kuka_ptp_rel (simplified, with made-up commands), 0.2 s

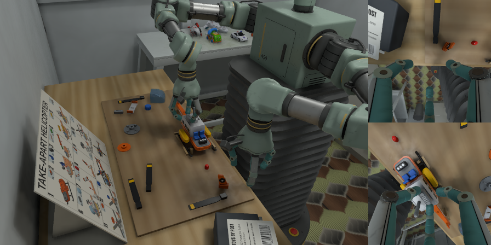R joints 100 16 -105 111 -112 89 -49, 416 -15 123, 0 2 -100, 44 -90 -2, 38, tips 0 -29 146, 20 12 145, -25 15 147. L joints 99 65 -104 135 -123 100 -21, 350 292 124, 0 0 -100, 52 -86 0, 76, tips 0 46 147, 40 -23 147, -40 -23 147. Torso joints 352. Base. Camera 734 745 686, -31 -75 -58, -93 37 2

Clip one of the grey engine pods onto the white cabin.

R: PTP_REL {A1 -0.38, A2 -0.16, A3 -0.44, A4 -0.12, A5 -0.48, A6 -0.19, A7 0.20}
R: GRIP(23.5)
